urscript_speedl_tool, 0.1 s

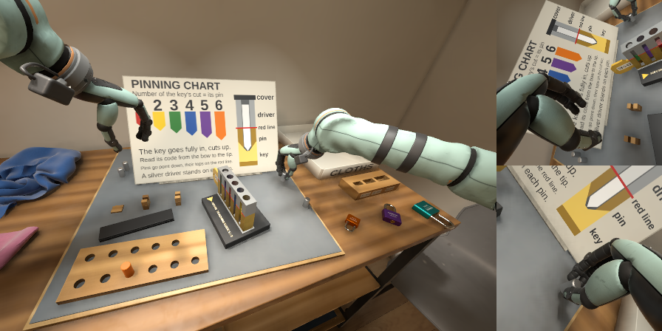R 131 324 438, 0 100 0, -49 0 87, 7, tips 12 28 104, 18 48 105, 3 48 105. L -197 177 310, -6 100 5, -47 2 -88, 36, tips 13 -15 105, 18 -64 105, 3 -64 106. Base. Head -16 17. Camera 373, 5 57 82, 100 -9 0

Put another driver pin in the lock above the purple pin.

speedl(in_tool([0.127, -0.011, -0.098, 0.00, -0.01, -0.09]), a=5) # right
rq_move(255) # right
set_thumb([0.000, 0.000, 0.000]) # right
set_index([0.000, 0.000, 0.000]) # right
set_middle([0.000, 0.000, 0.000]) # right
speedl(in_tool([0.000, 0.000, 0.000, 0.00, 0.00, 0.00]), a=5) # left
rq_move(140) # left
set_thumb([0.000, 0.000, 0.000]) # left
set_index([0.000, 0.000, 0.000]) # left
set_middle([0.000, 0.000, 0.000]) # left
set_base([0.000, 0.000, 0.00])
set_head([0.00, 0.00])
